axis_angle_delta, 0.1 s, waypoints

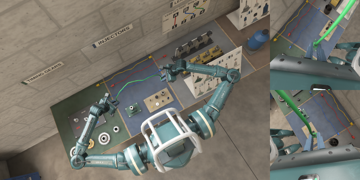R 423 -173 349, 19 47 -86, 94 -35 1, 14. L 429 180 352, 21 -51 -83, -92 -39 0, 14. Base. Camera 54 41 1535, 31 -1 -95, -45 -88 -14

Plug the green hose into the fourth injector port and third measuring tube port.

right position: 0.0 0.0 -0.1; gripper: 0.0
left position: 0.0 -0.1 -0.1; rotation: 0.78 -0.24 -0.58 0.2; gripper: 0.0
base: 0.0 0.0 0.0
